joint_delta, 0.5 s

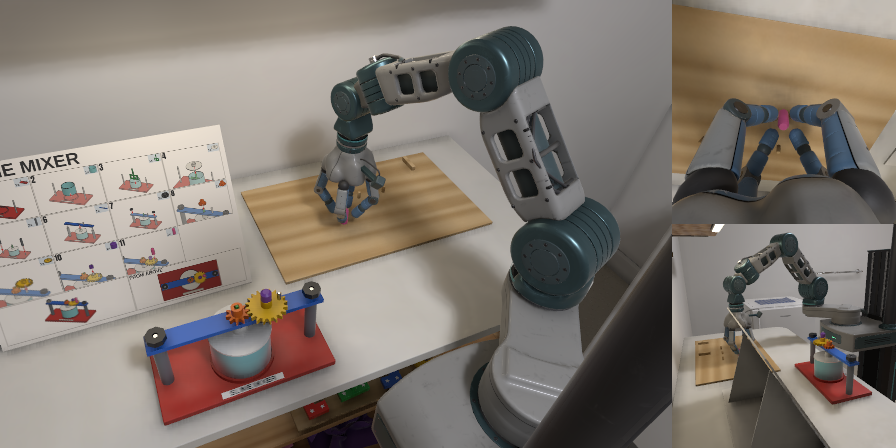R joints 41 -60 35 93 0 52 -34, 591 31 48, 0 0 -100, 60 80 0, 29, tips 0 -24 157, 24 0 158, 0 24 157, -24 0 158. Torso joints 552. Base. Camera -136 425 736, 66 -34 -66, -41 -91 6

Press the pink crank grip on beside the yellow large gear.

R500499499501500500500482t500510500i489500500m500491500r510500500 B500500500
